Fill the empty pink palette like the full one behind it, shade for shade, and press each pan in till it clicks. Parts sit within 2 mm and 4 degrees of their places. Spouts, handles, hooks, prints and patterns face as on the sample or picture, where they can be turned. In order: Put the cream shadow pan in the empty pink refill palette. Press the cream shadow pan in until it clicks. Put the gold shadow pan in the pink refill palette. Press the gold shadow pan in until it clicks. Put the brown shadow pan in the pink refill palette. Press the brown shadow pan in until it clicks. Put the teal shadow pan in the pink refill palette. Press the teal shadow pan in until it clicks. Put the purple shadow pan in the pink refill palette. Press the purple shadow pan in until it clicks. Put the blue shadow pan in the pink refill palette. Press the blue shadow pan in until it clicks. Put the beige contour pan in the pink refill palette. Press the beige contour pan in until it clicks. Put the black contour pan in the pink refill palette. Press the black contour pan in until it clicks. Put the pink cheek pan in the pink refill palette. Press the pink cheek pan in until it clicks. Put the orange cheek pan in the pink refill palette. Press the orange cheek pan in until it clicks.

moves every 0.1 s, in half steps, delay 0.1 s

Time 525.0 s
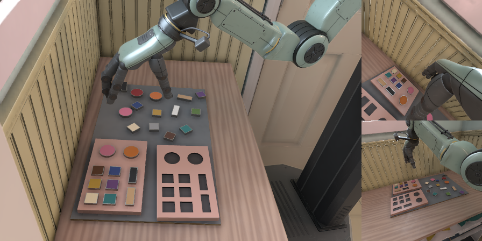C541 R487620402500600500402500479115t519487648i527625649m505626650r484626645e589598441

hold
Rm500498500
Ri497500500m500477498r500488501
Ri495500500m501448482r500451492
Ri493500499m502437455r502431465
Rm502456451r503443438
Rm502482467r504475447
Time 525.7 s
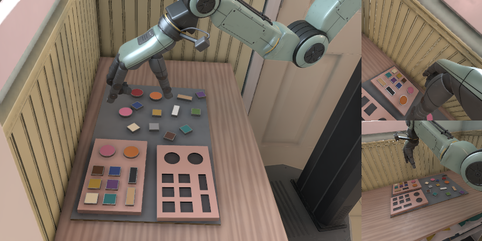C541 R487620402500600500402500479091t519487648i522623649m506570628r483573634e589598441

Rm501496487
Rm500499493r500500492
Rm500500494
R500504500
R500516500e500516500
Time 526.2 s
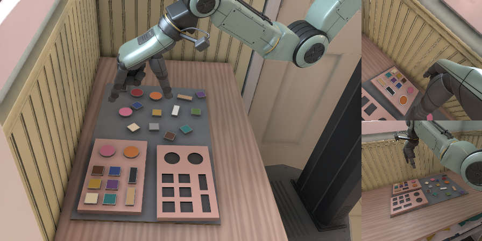C541 R487620402500600500402500479081t520487647i520621650m508552591r487548580e589598441

R500532500e500534500
R500544500e502542501
R500548500e504542501
R500548500e502542501
R500542500e500542500
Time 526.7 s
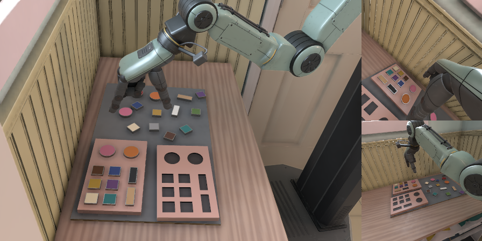C541 R487630402500600500402500479081t520487647i520621650m508553590r487548580e590606441

R500538500e500540500
R500538500e500538500
R500536500e500538500
R500534500e498538499
R500526500e496538499
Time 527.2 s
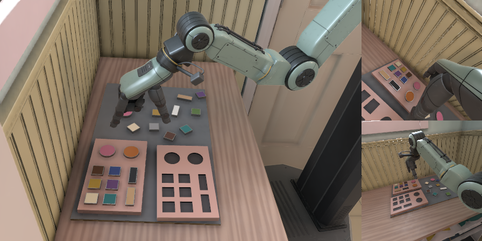C541 R487642402500600500402500479081t520487647i520621650m508553590r487548580e590617441

R500512500
hold
hold
hold
hold
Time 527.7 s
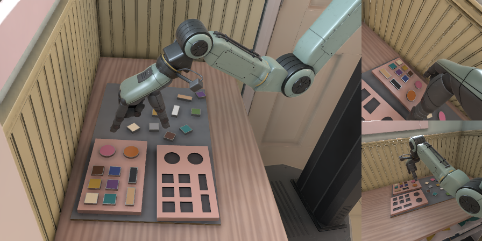C541 R487645402500600500402500479081t520487647i520621650m508553590r487548580e589622441

R498504506500496500500t500501500i500499500
R497508514500492500500t500504501i500496500
R494512523500488500500t500508501i500494500
R492516529500486500500t500510501i500494499
R490518535500482500500t500510500
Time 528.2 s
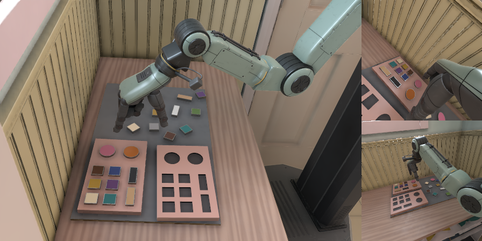C541 R486646405500600500404500473072t520492648i520612652m508553590r487548580e589622442

R488520538500478500500t500510500
R488522540500478500500t500510500i500497499
R488524540500480500500t500509499i500494500
R490524541500480500500t500510493i500491495
R490524541500478500500t501511485i500490489
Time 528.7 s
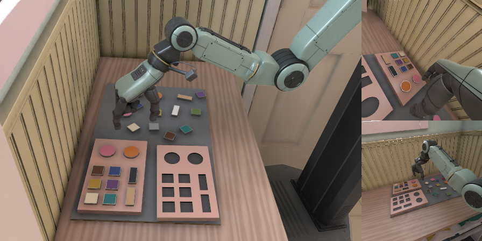C541 R483652416500600500411500455052t520508649i520605650m508553590r487548580e587622449

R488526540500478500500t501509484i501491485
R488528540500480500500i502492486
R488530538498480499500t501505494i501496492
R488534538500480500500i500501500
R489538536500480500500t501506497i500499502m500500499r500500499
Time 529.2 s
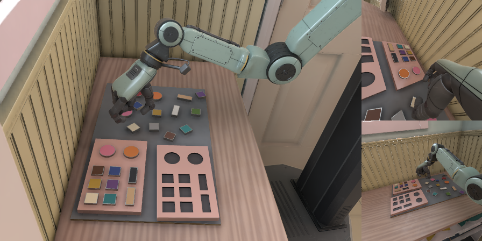C541 R479660427500600500422500437030t521522631i522590631m508553590r487548580e584621455

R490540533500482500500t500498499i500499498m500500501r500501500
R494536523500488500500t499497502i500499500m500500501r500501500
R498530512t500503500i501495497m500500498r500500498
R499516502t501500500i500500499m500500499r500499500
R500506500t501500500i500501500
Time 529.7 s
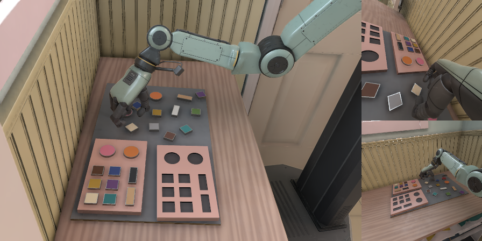C541 R477670434501600500431501428029t521523630i522589632m508552590r487549580e580618459

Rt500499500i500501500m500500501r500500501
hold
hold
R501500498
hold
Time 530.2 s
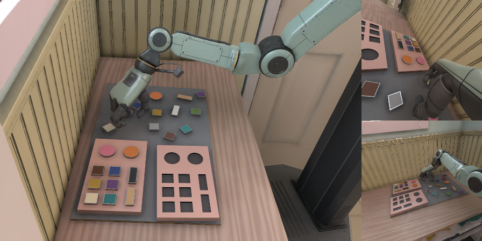C541 R477671435501600500431501428026t522525629i522588630m508553589r487548579e580618459

hold
hold
R498498489500504500500
R494494470498508499500
R490492450498516499500
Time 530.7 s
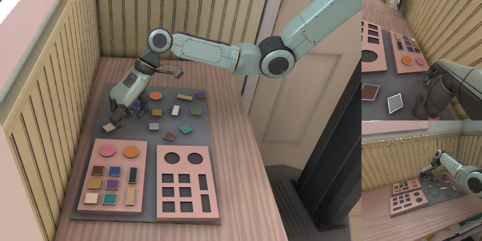C541 R477671432501600500429500429026t522525629i522588630m508553589r487548579e580619458

R485492435496522499500
R484492420496526499500
R481492412496530499500
R481492410494530500500
R481492410494530500500
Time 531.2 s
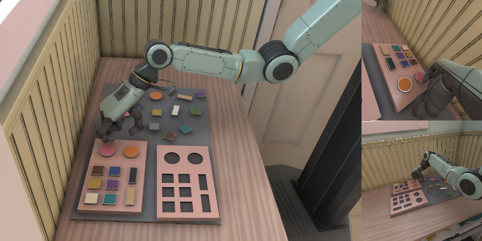C541 R472668411502600496415500448026t522525629i522588630m508553589r487548579e579618449

R483494411496530499500
R481492410496530501500
R481494410494530500500
R481494410494530500500
R482494413494528498500
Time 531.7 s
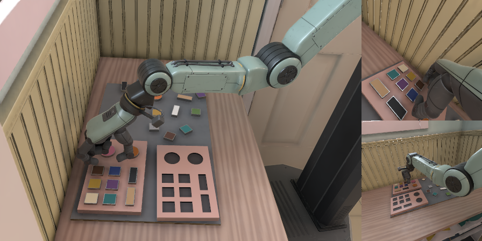C541 R467667386502600490403499475026t522525629i522588630m508553589r487548579e575612436

R484496420496526499500
R487500436496522501500
R491504454497516501500
R495504477498508499500
R499504496
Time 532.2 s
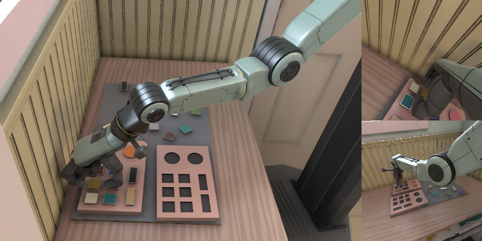C541 R463667368501599487400500495026t522525629i522588630m508553589r487548579e569602423

R499504502
hold
hold
hold
hold
R501498515502496501500
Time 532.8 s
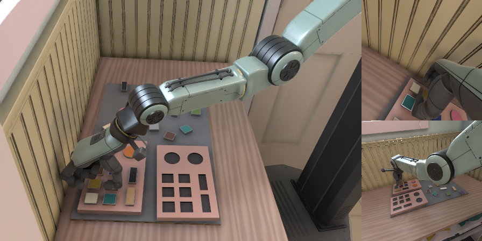C541 R463667368501599486400500495026t522525629i522588630m508553589r487548579e568601422

R499496533504488501500
R497498554504480501500
R497498573504474501500
R498500589504470501500
R497502597506466502500
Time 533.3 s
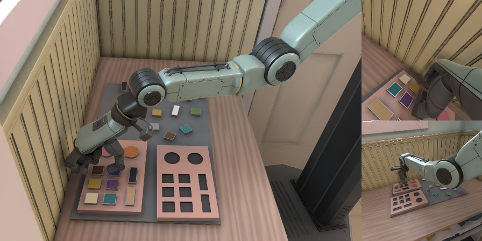C541 R463667382501599490402499478026t522525629i522588630m508553589r487548579e570606430

R496504600506464502500
R496504600506464502500
R498504599506466502500
R496504599506466502500
R497506597506466502500
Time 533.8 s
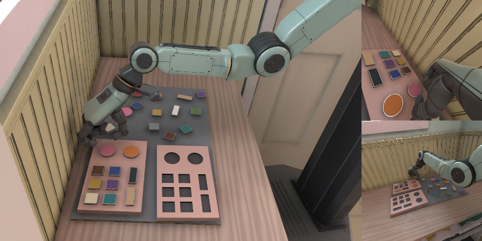C541 R462668410501600496415499447026t522525629i522588630m508553589r487548579e570610445

R498506589506468502500
R498508571506474502500
R496508552504482501500
R499508525503490499500
R500506506
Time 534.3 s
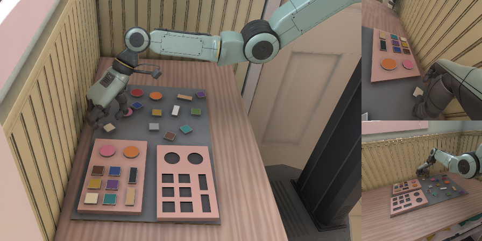C541 R461670429499600500430499428026t522525629i522588630m508553589r487548579e565607456

R500504500
hold
hold
hold
hold
R498512499500506500500
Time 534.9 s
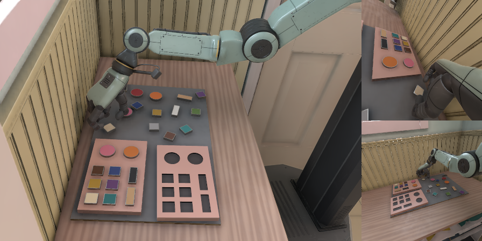C541 R461671430500600500431500428026t522525629i522588630m508553589r487548579e564606457

R496524501500510500500
R498528499
R500524500t500502500i500498500
R500520500t500505500i500495500
R500514500t500505500
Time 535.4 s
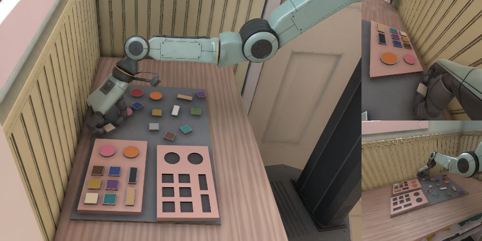C541 R461676430500600500428500431026t522525629i522587630m508553589r487548579e564606456

R500508500i500495500
Rt500502500i500495500
hold
Rt500502499i500495500
Rt500503499i500495500
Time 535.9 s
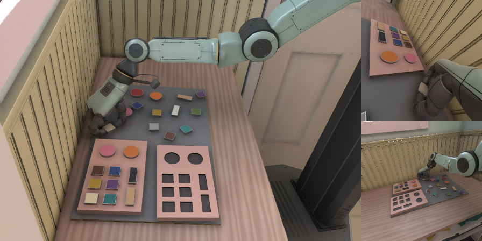C541 R461678430500600500428500431016t522531629i523580630m508553589r487548579e564605456

Rt500503500
Rt501500500i500499500
Rt501502499i501497499m500500496r500500497
R502502501r500500496
R502488501t500504499i501496499m500500496
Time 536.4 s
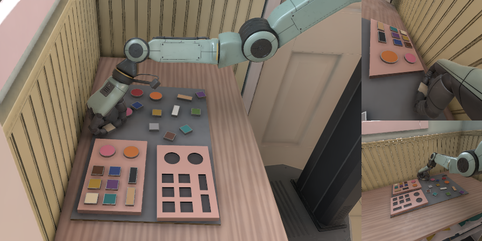C541 R461678430500600500428500431014t523532629i524578630m508553587r487548578e564605456

R504470495500502500500i500495499m500500496r500500497
R515460476497508501500m500500496r500500497
R534462453494514500500m500500496r500500497
R548472432492520499500m500500496r500501497
R555478418491524501500
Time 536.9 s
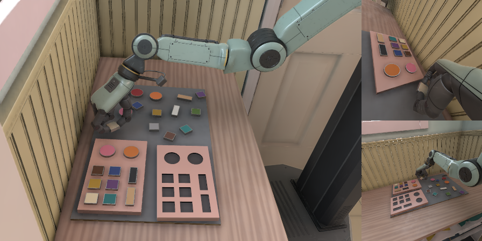C541 R466670423499600497423498437013t523533629i523578631m508553581r487548573e571612454

R561484414489526500500
R561486414489526500500m500501499r500501498
R561490414489526500500
R561492414489526500500
R562494412489526500500
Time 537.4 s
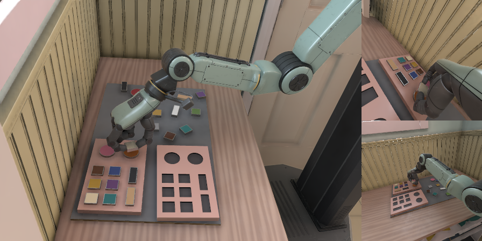C541 R483666399496599488409492459013t523533629i523578631m508554578r487550570e590624446

R562494412489526502500
R561496414489526502500
R561500414489526500500
R560504415489524500500
R556506422489522500500
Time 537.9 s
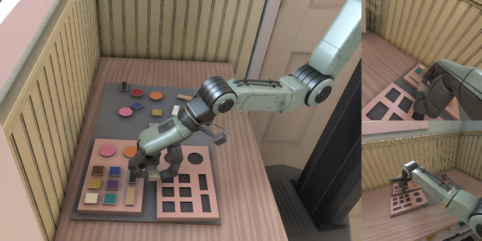C541 R500665374491597480402487484013t523533629i523578631m508554578r487550569e605629440

R543512439492518499500
R531516456494512500500
R515514476496506501500
R505510493498502499500
R500504500
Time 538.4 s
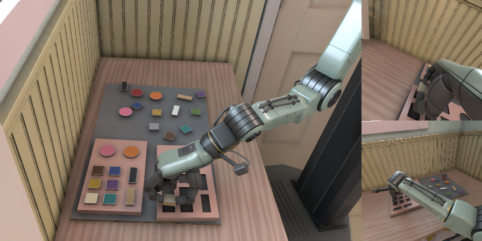C541 R508668361487596476401486497013t523533629i523578631m508554578r487550569e610629436

hold
hold
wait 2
R501508503500496500500
R501518503502494501500
R501520503
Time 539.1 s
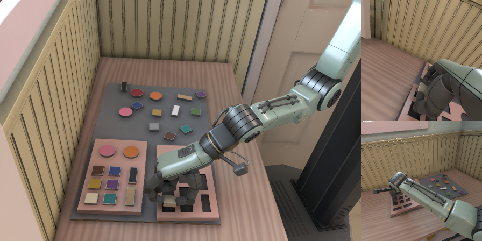C541 R509670362488596475401486495013t523533629i523578631m508554578r487550569e610629436

R500514500
R500510500
R499508502
R503504503
R505500504t500502499i501496498
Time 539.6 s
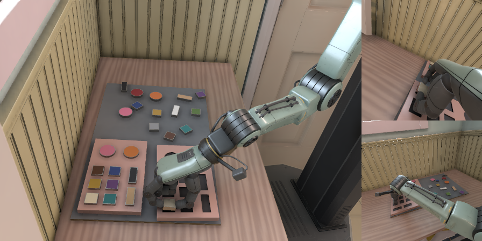C541 R509673362488596476401486495013t523533629i523578631m508554578r487550569e611630437

R503500503t500501500i500499500
Rt500499500i500501500
R501500503
Rt500499500
R499500502t500498500i500501500
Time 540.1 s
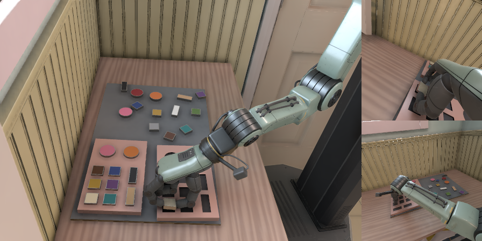C541 R509673362488596476401486495015t523532629i523580631m508554578r487550569e611630437

Rt500496500i499503500
Rt500496500i499505499m500499503r500499503
Rt500498500m500499507r500499506
Ri500502500m500500507r500499507
Rm500500507r500499506
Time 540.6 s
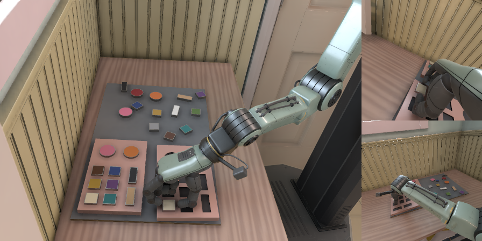C541 R509673363488596476401486495022t522528629i522585630m508552583r487549574e611630437

R500498500501500498500i500499500m500500505
R501490498506500494500r500500502
R503482499515500488500
R517484500521500482500m500500501r500500501
R531494503525500477500
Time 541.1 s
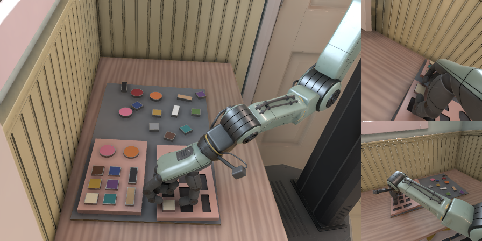C541 R510671363494598483400493494021t522528629i522584631m508553589r487549579e609629435

R527498501525500477500
R517502500523500478500
R506514500514500486500
R502524501
R502528501
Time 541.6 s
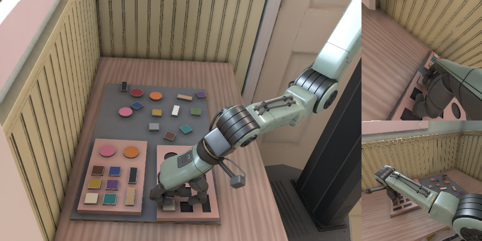C541 R515672364510599500401510495020t522528629i523583629m508553590r487548579e602624427

R504534501
R506532502i499503503
hold
Ri499505505
Ri499506506
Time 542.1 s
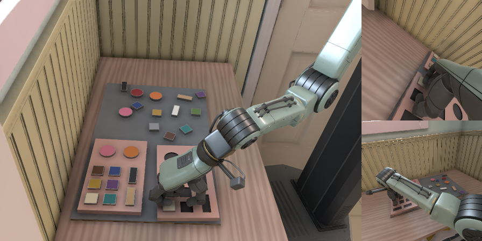C541 R515673364508600499400508495019t522528629i523581627m508553590r487548579e603625428

R506524500t500498500i498509507
R506502500t500497500i498511507
R505478504505498493500i498512507
R497464520501488496500i498510504
R491458537498478499500i499502500
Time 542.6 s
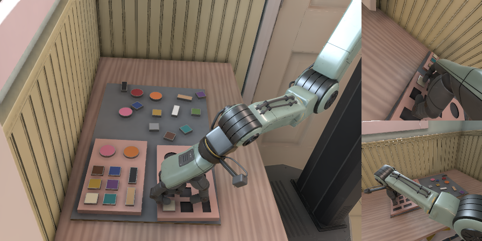C541 R516669364510600501401510493028t523526629i521592634m508553590r487548579e603625427

R490470552498472499500i501496497
R488486557500466500500i501494497
R485496558500464500500
R487498559498466499500i500498499
R487498561497466501500
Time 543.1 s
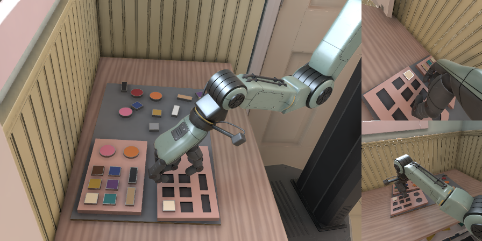C541 R512664379509600503407509463026t523525629i522587631m508553590r487548579e603627436

R487500561497466501500
R487498561497466501500
R487500559497464501500
R487502559497464501500
R487502561500466500500
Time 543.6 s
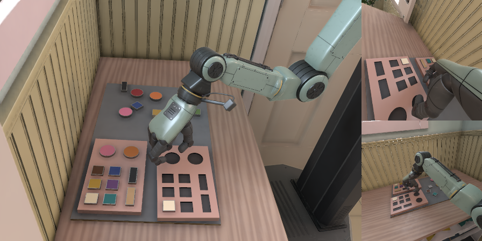C541 R509664396506600503425507434025t522525629i522587631m508553590r487548579e603629445

R487502561500466500500
R487500561497466501500
R487502561497466501500
R487502559500464500500
R487502559500464500500
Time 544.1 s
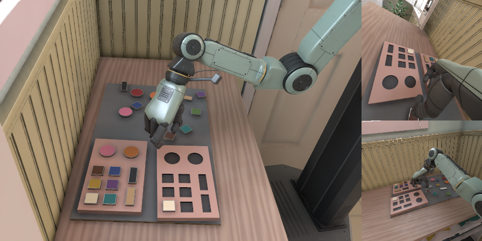C541 R505664413504600503451504413025t522525629i522587631m508553590r487548579e597627452

R487504561497466501500
R487504561497466501500
R487504561500466500500
R487504559500466500500
R487504559499464502500
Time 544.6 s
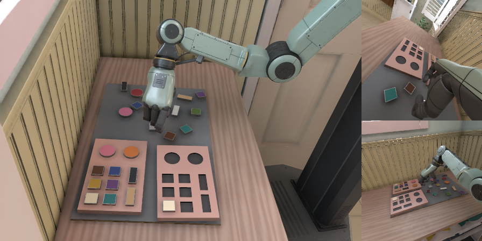C541 R501665430502600502483502401025t522525629i522587631m508553590r487548579e586622458

R487506561499464502500
R487508561500466500500
R488508557500468500500
R489508554499470502500
R491512543500474500500
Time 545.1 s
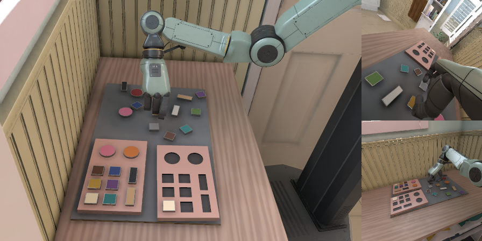C541 R498667447500600501517501401025t522525629i522587631m508553590r487548579e574614465

R493514531500482500500
R495512513500492500500
R499510504
hold
hold
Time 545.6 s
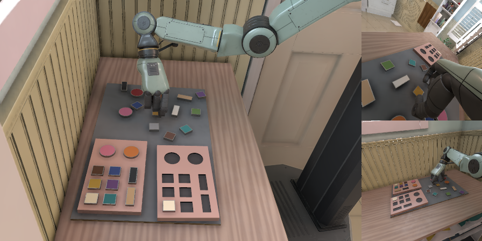C541 R497671452500600500528500404025t522525629i522587631m508553590r487548579e568608468

hold
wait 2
R501512498
R499524497
R498528499501500503500
R500524500501502503500t500502500i501498500
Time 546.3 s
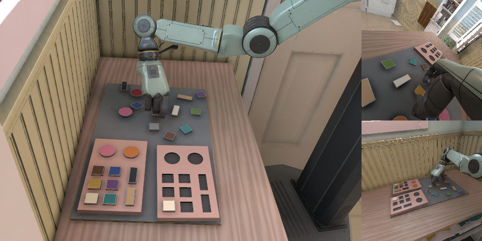C541 R496673452500600500527500404025t522525629i522587631m508553590r487548579e567608468

R500520500500514500500t500505500i501495500
R500514500500526500500i501495500
R500508500499532502500t500504500i500495500
R501502503499532502500i500495500
R501500503500520500500i500495500
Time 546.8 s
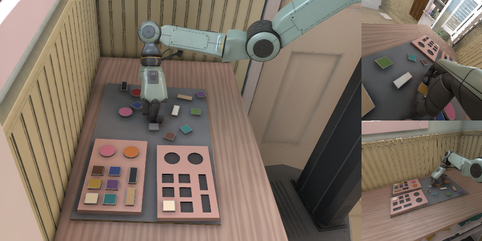C541 R496678452500600501511501401018t523530629i523581631m508553590r487548579e572612468

R500502500t500502500i501495500
Rt500499499i500499499
Rt500501499i500498499m500500498r500500499
R500498500t500503499i500497499m500499496r500500496
R500484500t500504499
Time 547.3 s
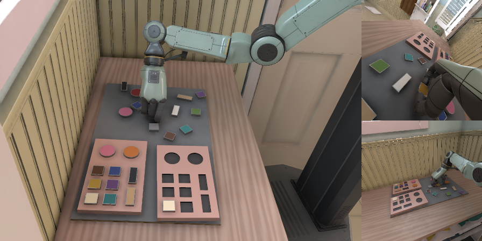C541 R496678452500600501502501400015t522531629i523578630m508553589r487548579e575614468

R499470496500502500500t500504499i501496499m500500496r500500496
R503466480498510499500m500500496r500500497
R506468460494520498500i501495498m500500496r500500497
R509474446494528498500m500500496r500501497
R509480439494534500500
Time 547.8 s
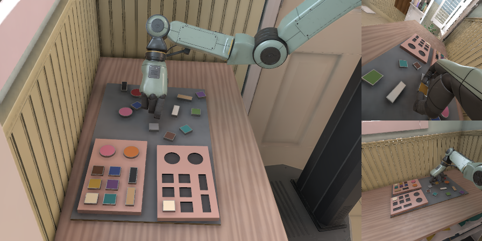C541 R497671448500600499494499400013t523533629i524578631m508552582r487548573e578617466

R510488438492534499500m500501497r500501498
R510490438492534499500
R508492437492534499500r499501498
R510492438492534499500
R510492438492534497500
